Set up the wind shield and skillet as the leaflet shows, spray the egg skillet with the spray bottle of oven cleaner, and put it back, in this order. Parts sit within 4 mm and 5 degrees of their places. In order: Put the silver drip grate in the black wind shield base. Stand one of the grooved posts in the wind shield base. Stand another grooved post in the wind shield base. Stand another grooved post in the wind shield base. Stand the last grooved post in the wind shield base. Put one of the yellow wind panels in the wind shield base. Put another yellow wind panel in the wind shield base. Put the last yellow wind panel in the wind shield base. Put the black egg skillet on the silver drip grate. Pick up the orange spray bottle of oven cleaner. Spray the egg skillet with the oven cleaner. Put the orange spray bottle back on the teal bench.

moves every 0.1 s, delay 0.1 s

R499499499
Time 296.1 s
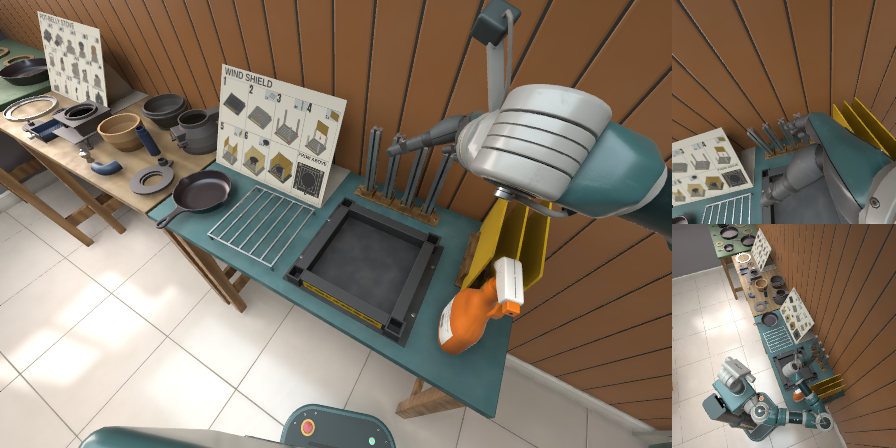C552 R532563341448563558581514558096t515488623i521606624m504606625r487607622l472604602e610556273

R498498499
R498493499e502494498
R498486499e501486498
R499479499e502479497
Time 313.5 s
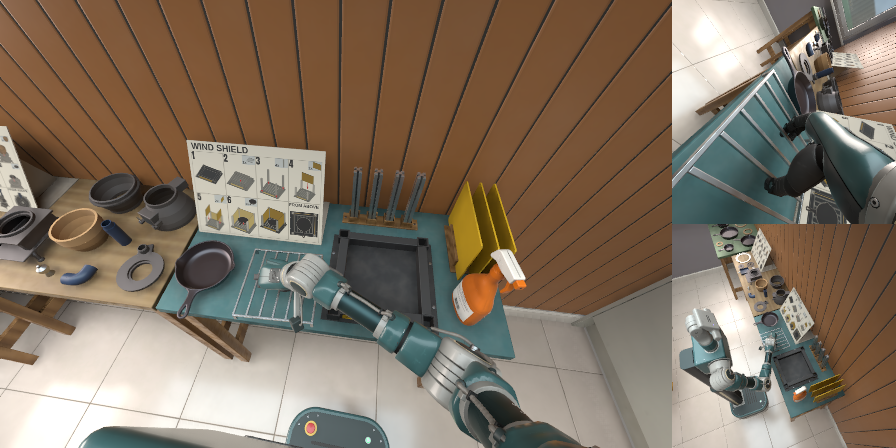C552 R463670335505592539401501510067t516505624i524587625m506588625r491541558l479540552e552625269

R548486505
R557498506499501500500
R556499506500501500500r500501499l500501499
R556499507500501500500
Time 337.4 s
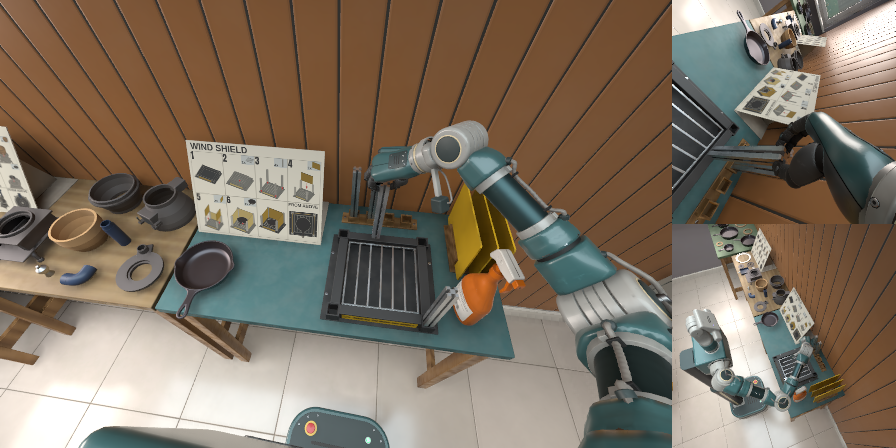C552 R526615365508589544401501514018t515530624i523563625m506562625r490542556l478542551e593591278

R469499449500500501500e507507486
R469500449
R469500450
R469500450499500500500
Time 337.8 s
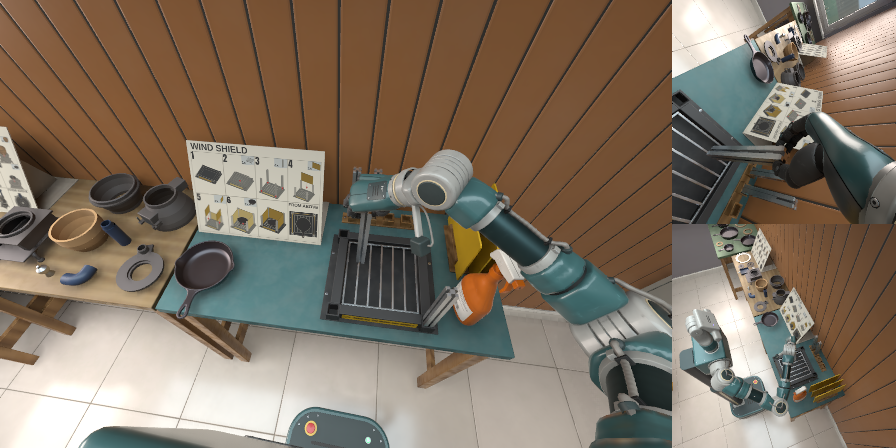C552 R513616344507589545401500515018t515530624i523563625m506563625r490542556l478542551e595595273

R469500450
R470499451
R473500454
R480504468500501500500
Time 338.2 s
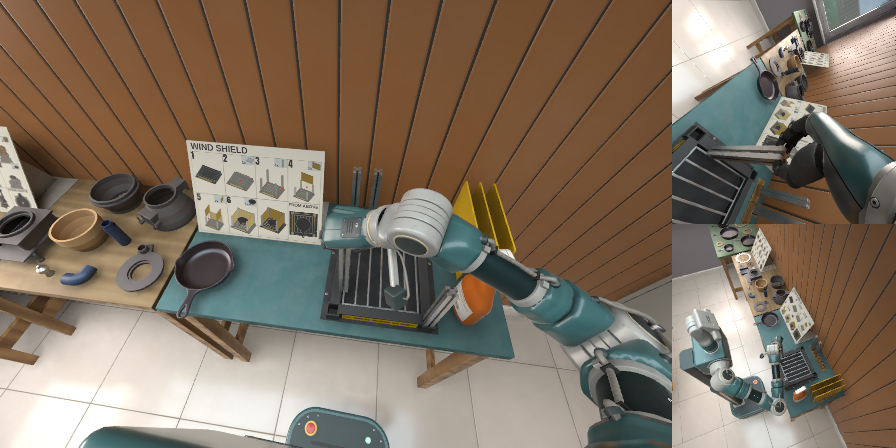C552 R501616323507589544401500515018t515530624i523563625m506563625r490542556l478542551e591601273

R488508482
R495509492
R498508497
R499505499
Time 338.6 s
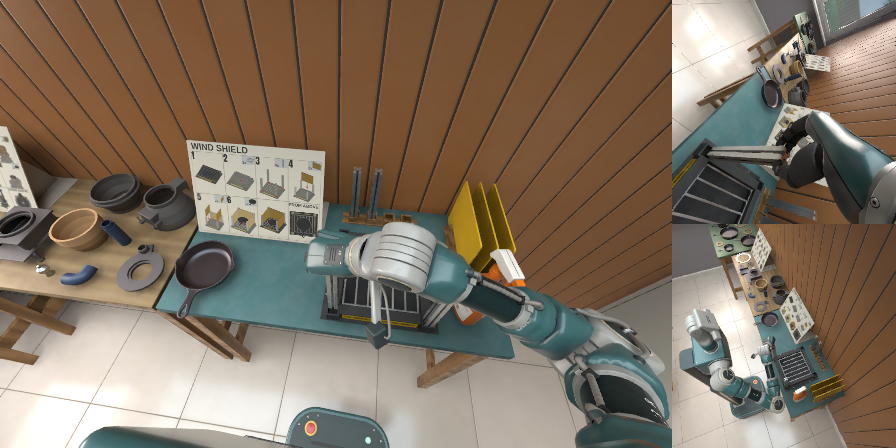C552 R497619317507589544401501516018t515530624i523563625m506563625r490542556l478542551e590604271

hold
hold
hold
hold
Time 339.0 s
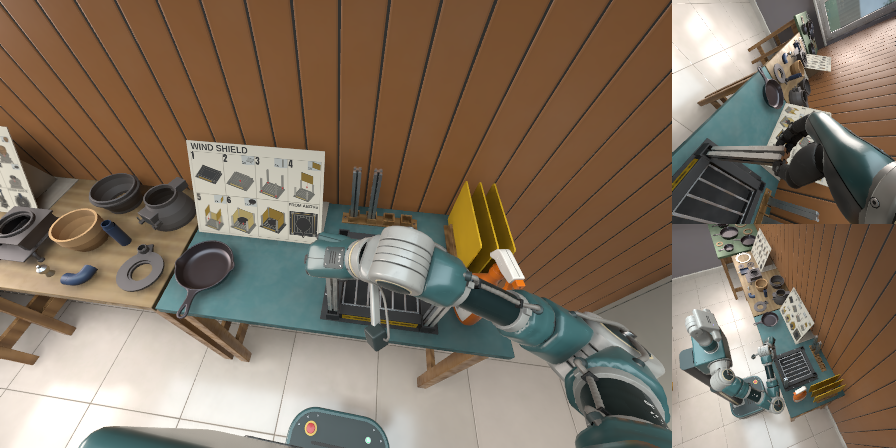C552 R497620317507590544401501515018t515530624i523563625m506563625r490542556l478542551e590604271

hold
R499500500
hold
hold
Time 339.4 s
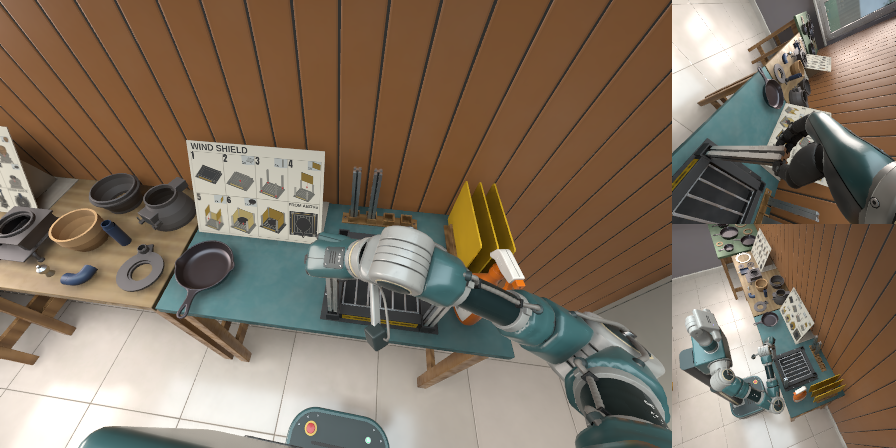C552 R497620317507590544401501515018t515530624i523563625m506563625r490542556l478542551e590604271

hold
R499502499500499500500
R499504498501498500500
R499506498501498500500
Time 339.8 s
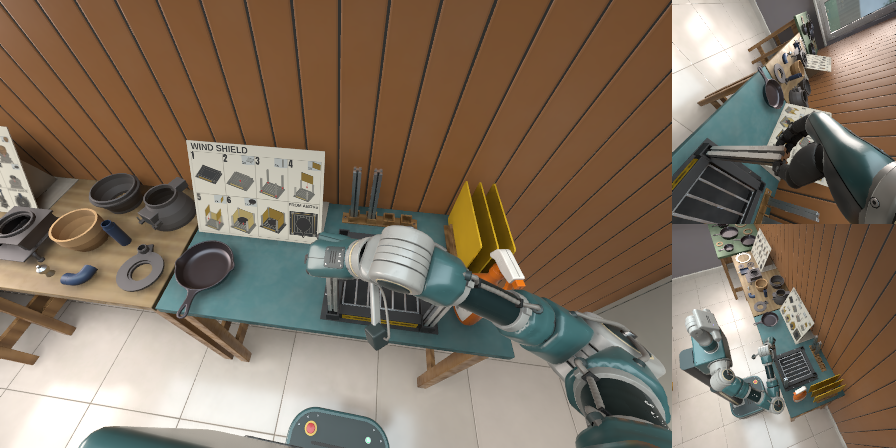C552 R497621317507590544401500515018t515530624i523563625m506563625r490542556l478542551e590604270

R498505498
R498503499500499500500
R498500499
hold
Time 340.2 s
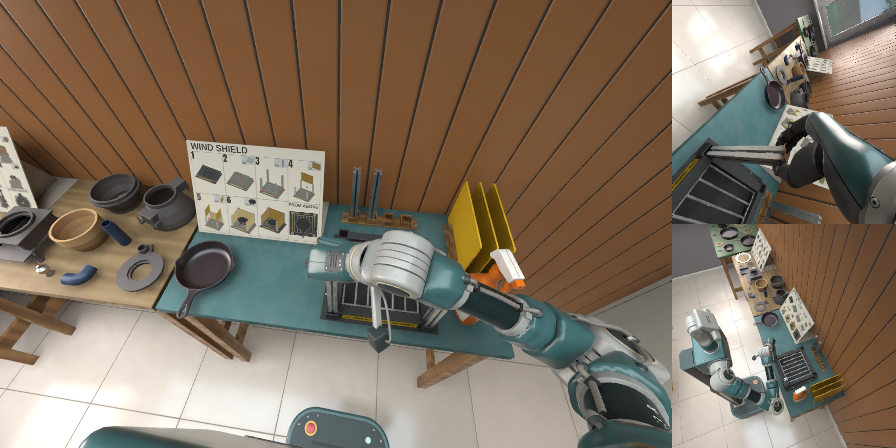C552 R497623317506589545401500513018t515530624i523563625m506563625r490542556l478542551e590605269

hold
R499501499
R499503499
R499505498
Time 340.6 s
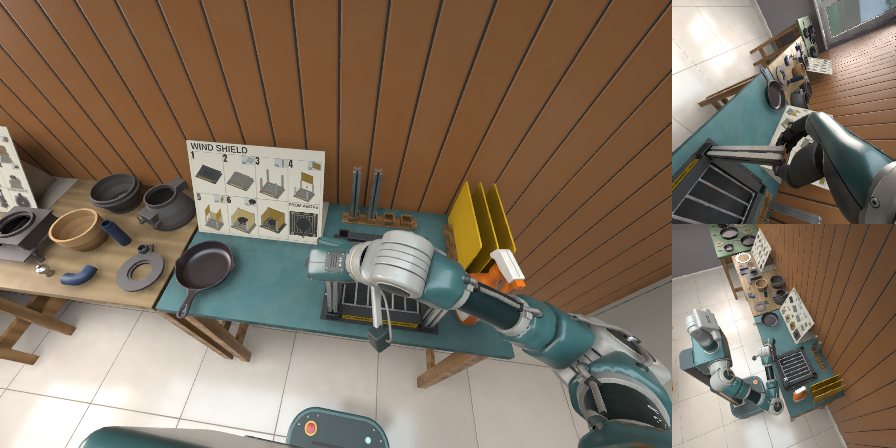C552 R497624317506589545401500513018t515530624i523563625m506563625r490542556l478542551e591605269

R499505498
hold
hold
hold
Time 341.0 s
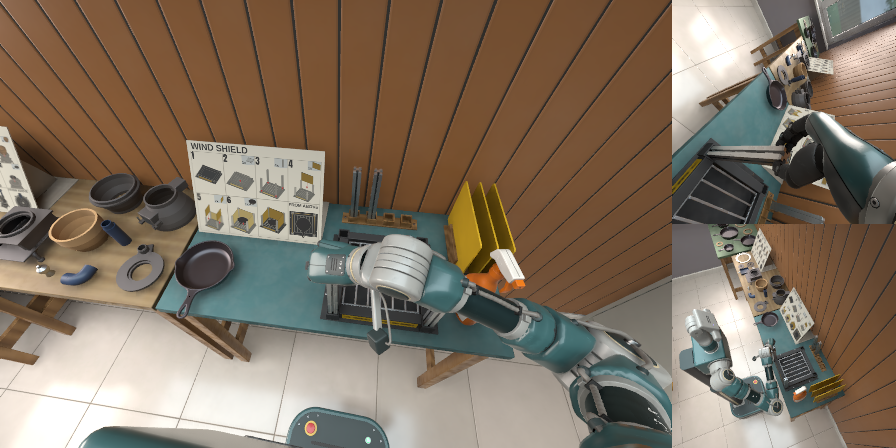C552 R497625316506589545401500513018t515530624i523563625m506563625r490542556l478542551e591605268

R498510500
R498519500
R499520499
R499513499
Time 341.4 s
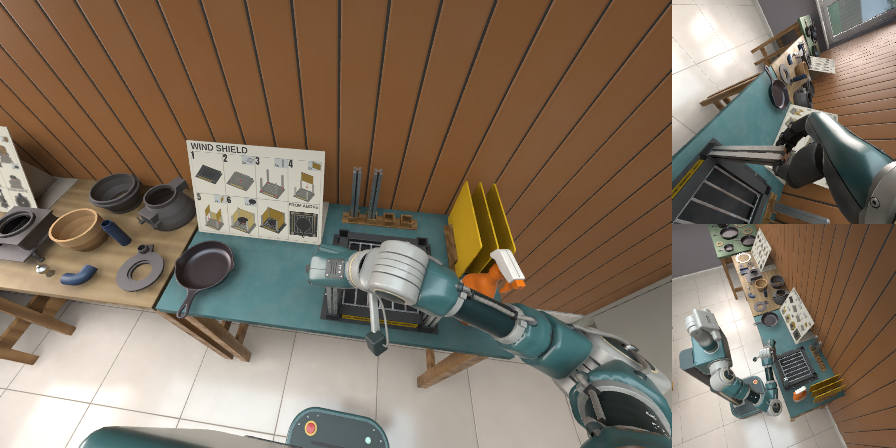C552 R497631317506589545401500513018t515530624i523563625m506563625r490542556l478542551e591607265

R499506499t501527490r500501499
R499502499
hold
hold
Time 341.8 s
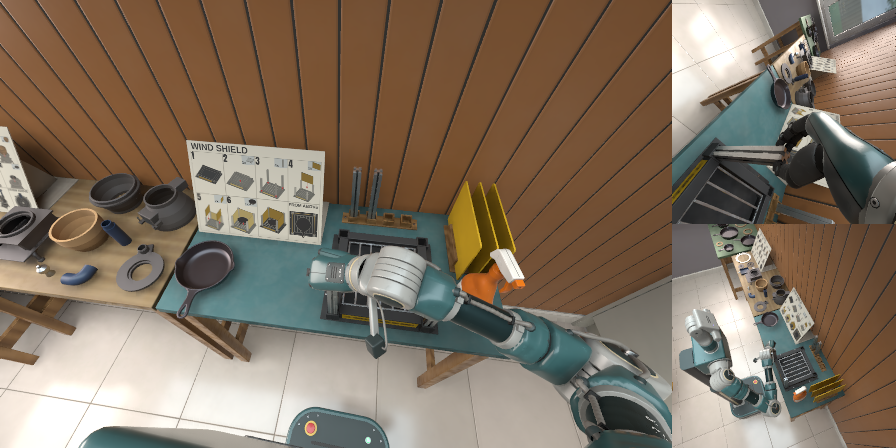C552 R497633317506589545401500513018t514530624i523563625m506563625r490543556l478542551e591608264

Rt501514496i499493498m500493497
Rt501500500i500501500m500499500
Rt500499500m500501500
Rt500499500i500502500m500502500
Rt500499500i500502500m500502500
Rt500498500i500503500m500503500
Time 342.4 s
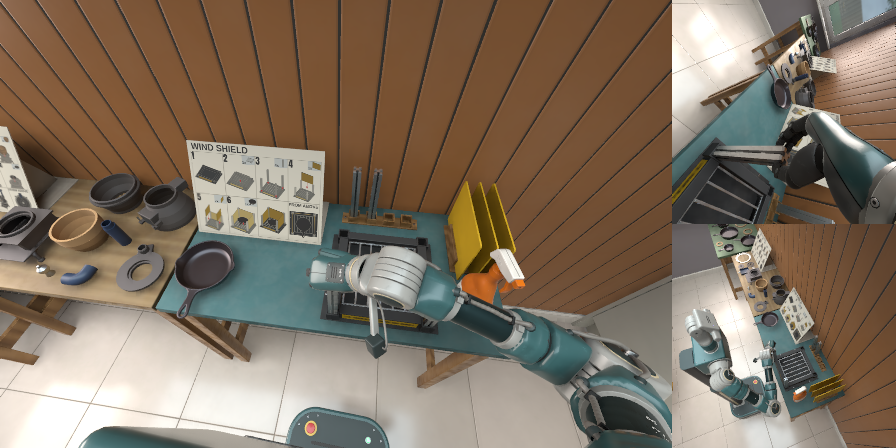C552 R497633317506589545401500513023t514527624i523565625m506565625r490543556l478542551e591608264

Rt500492500i500508500m500508500r500498504l500499502
Rt501493500i500507500r500499503l500498505
Rr500498507l500499504
Rt501499500r500500504
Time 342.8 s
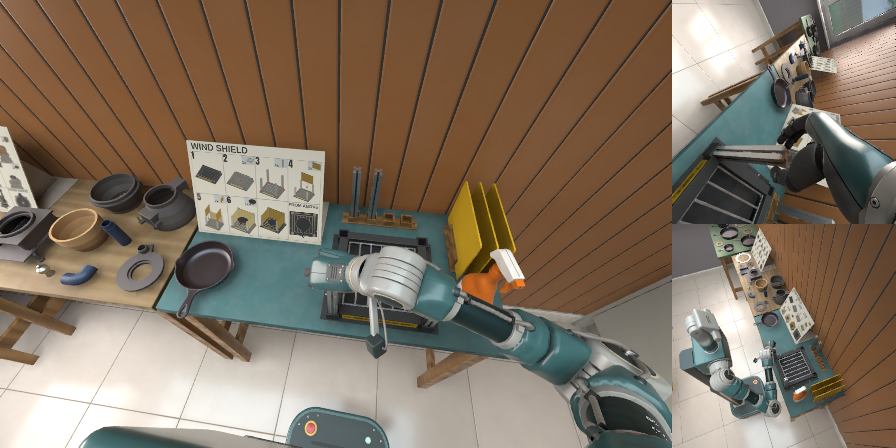C552 R497633317506589545401500513037t515520624i523573625m506573626r490541560l478540555e591608264

R498492500r500500503l500500502
R498479500r500500502
R502471509r500500502
R509473525r500500502l501500502
